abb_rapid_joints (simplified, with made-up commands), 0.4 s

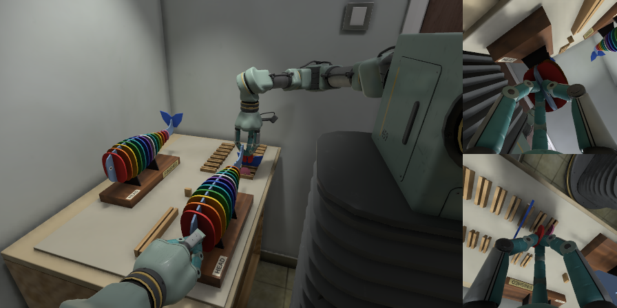R joints 68 64 -73 115 116 -111 -4, 422 -339 99, 0 0 -100, 0 100 0, 0, tips 0 -11 146, 4 3 146, -6 3 146. L joints 48 59 -70 106 -58 52 -7, 414 123 115, -1 -93 -36, 100 -1 -1, 0, tips 0 12 145, 5 -3 145, -5 -2 145. Torso joints 333. Base. Camera 252 441 472, 25 -86 -43, -96 -29 1
T_ROB_R: MoveAbsJ [67.8,64.0,-72.7,115.5,116.0,-111.3,-3.7], v10, fine, tool0;
T_ROB_R: g_MoveTo 0.0;
T_ROB_R: Set_thumb [0.0,-10.9,145.5];
T_ROB_R: Set_index [4.5,3.1,146.1];
T_ROB_R: Set_middle [-5.6,3.1,145.6];
T_ROB_L: MoveAbsJ [48.1,59.4,-69.9,106.2,-58.1,52.4,-6.8], v10, fine, tool0;
T_ROB_L: g_MoveTo 0.0;
T_ROB_L: Set_thumb [0.0,11.5,145.2];
T_ROB_L: Set_index [4.7,-2.5,145.1];
T_ROB_L: Set_middle [-5.1,-2.5,145.0];
Set_torso [333.0];
Set_base [0.0,0.0,0.0];

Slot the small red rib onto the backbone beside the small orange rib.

T_ROB_R: MoveAbsJ [87.3,60.7,-77.1,117.9,136.8,-124.1,10.8], v300, fine, tool0;
T_ROB_R: g_MoveTo 23.5;
T_ROB_R: Set_thumb [0.0,10.6,131.8];
T_ROB_R: Set_index [-22.7,-12.7,121.9];
T_ROB_R: Set_middle [20.3,-11.6,122.8];
T_ROB_L: g_MoveTo 25.1;
T_ROB_L: Set_thumb [0.0,-10.7,131.2];
T_ROB_L: Set_index [-22.1,13.0,120.3];
T_ROB_L: Set_middle [21.9,12.8,120.3];
